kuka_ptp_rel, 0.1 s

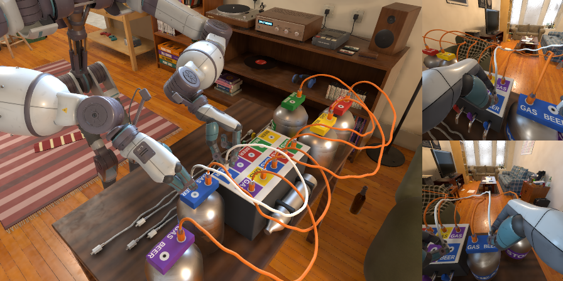R joints 109 55 -96 92 55 -36 84, 894 -261 270, 23 47 -85, 95 -31 8, 0, tips 22 44 153, 24 74 155, 9 56 78. L joints 92 17 -79 86 20 -79 120, 888 -101 223, 38 -37 -85, -77 -63 -7, 1, tips 22 -43 153, 24 -73 156, 9 -56 79. Torso joints 478. Base. Camera 1249 -584 781, -51 59 -63, 76 65 -1

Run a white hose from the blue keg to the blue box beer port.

R: PTP_REL {A1 -0.38, A2 -0.17, A3 0.11, A4 -0.32, A5 -0.48, A6 0.35, A7 0.23}
R: GRIP(0.0)
L: PTP_REL {A1 -0.14, A2 -0.06, A3 0.00, A4 -0.43, A5 -0.14, A6 0.50, A7 -0.13}
L: GRIP(0.0)
